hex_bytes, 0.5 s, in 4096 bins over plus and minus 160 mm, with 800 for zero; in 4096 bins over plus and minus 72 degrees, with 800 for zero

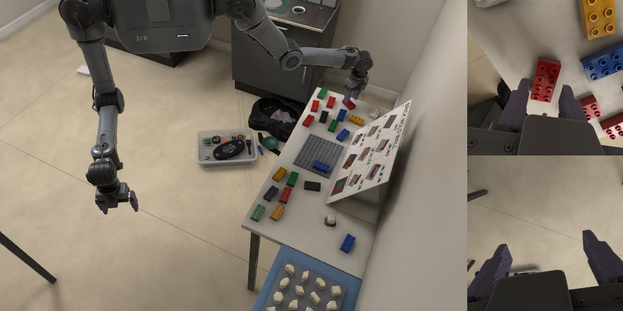R -404 1074 615, 0 100 0, -100 0 -9, 94. L 538 1144 1239, 0 100 0, -89 0 -46, 40. Base. Camera 1193, -1 79 62, 100 1 0

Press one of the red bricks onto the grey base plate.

8008008008008008000007FB80692D7FD800824FB5800800800
